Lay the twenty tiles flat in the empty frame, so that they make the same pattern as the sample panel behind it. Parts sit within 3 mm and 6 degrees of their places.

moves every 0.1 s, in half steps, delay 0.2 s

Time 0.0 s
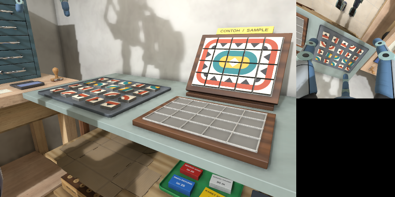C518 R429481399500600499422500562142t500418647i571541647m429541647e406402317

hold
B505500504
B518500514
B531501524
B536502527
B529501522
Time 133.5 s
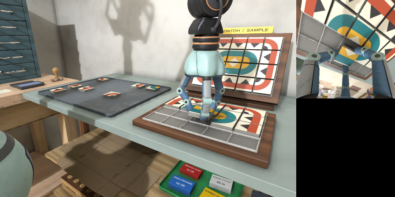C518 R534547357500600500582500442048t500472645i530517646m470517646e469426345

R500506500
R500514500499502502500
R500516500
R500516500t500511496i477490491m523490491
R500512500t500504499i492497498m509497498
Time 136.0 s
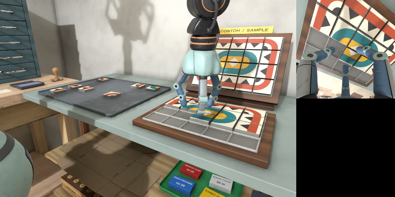C518 R534546363501600509581505442062t500461647i534519647m466519647e469426345

R489480533500498500500
R483484555
R475488579497498501500
R469494596497496501500
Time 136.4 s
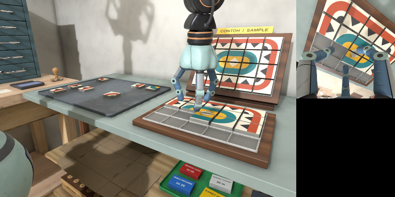C518 R532544367500600509581505442064t500460647i535520647m465520647e467425347

R466496604497496501500
R466498604497496501500
R465500606497496501500
R465502606
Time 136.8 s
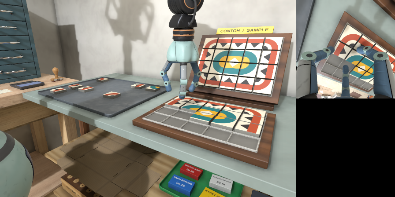C518 R525542389500600506583503444065t500459647i535520647m465520647e463425355

R468500602498498499500
R468502602497496501500
R465506603497496501500
R466510604497496501500
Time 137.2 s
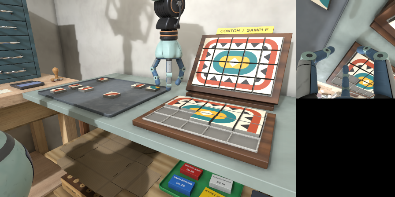C518 R517542411500600504584502446065t500459647i535520647m465520647e460428365

R469516600
R469520596497496501500
R474520580
R480520563500498500500
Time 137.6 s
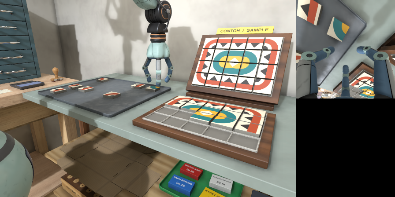C518 R510544431500600501585501448065t500459647i535520647m465520647e458435377

R488516539
R494512522
R496506510
R498504503
